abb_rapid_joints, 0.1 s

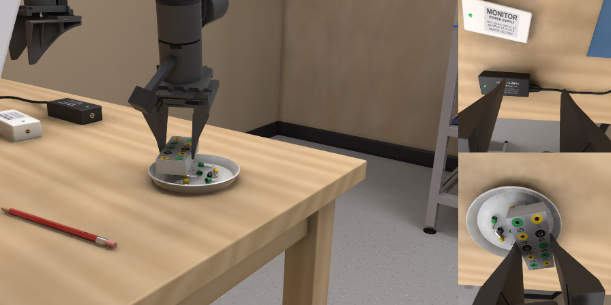R joints 23 27 88 53 85 -17, 425 -142 40, 15 16 -97, -65 76 2, 40. L joints 0 25 74 82 90 2, 397 296 122, -1 -1 -100, -3 100 -1, 75. Camera 12 -689 264, 65 69 -32, 73 -68 1
T_ROB_R: MoveAbsJ [23.0,27.4,88.1,52.7,84.8,-17.1], vmax, fine, tool0;
T_ROB_R: g_MoveTo 39.9;
T_ROB_L: MoveAbsJ [0.3,25.2,73.5,81.9,89.7,2.1], vmax, fine, tool0;
T_ROB_L: g_MoveTo 75.0;

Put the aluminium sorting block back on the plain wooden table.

T_ROB_R: MoveAbsJ [25.5,29.0,83.8,55.1,87.0,-8.6], vmax, fine, tool0;
T_ROB_R: g_MoveTo 36.0;
